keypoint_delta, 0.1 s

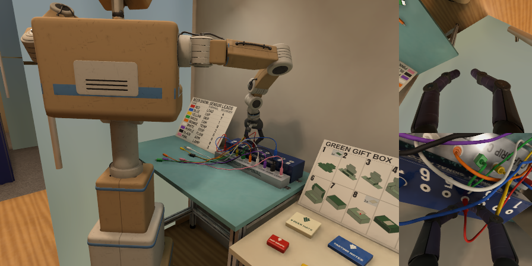R 294 396 1148, 16 95 26, -85 0 53, 5, tips 0 -11 145, 0 10 146. L -464 222 1188, -9 94 33, -97 -1 -24, 20, tips 0 18 146, 0 -18 147. Base. Camera 1352, 1 29 96, 100 -3 0

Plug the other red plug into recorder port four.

R501505499496501502504501497t500529483i500459471 L500500500497500500505500502t500501500i500500499 B500500500
